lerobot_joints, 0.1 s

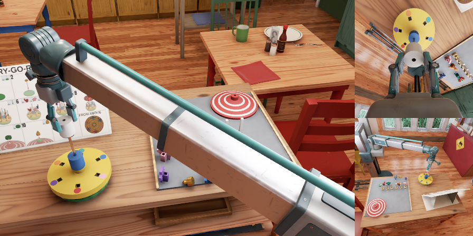R joints 43 102 239 246 0 -102 0, 724 -632 1106, 0 0 -100, -69 -73 0, 42. Torso joints 643. Base. Camera 526 73 1649, -13 -77 -63, -98 18 -1
{"j1.pos": 43.2, "j2.pos": 102.3, "j3.pos": 239.4, "j4.pos": 245.5, "j5.pos": 0.2, "j6.pos": -102.2, "j7.pos": 0.1, "grip.pos": 44, "t1.pos": 642.8, "forward.pos": 0.0, "left.pos": 0.0, "turn_left.pos": 0.0}

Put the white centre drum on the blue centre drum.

{"j1.pos": 43.2, "j2.pos": 99.7, "j3.pos": 235.2, "j4.pos": 241.3, "j5.pos": 0.2, "j6.pos": -99.6, "j7.pos": 0.1, "grip.pos": 34, "t1.pos": 642.8, "forward.pos": -0.2, "left.pos": 0.0, "turn_left.pos": 0.0}
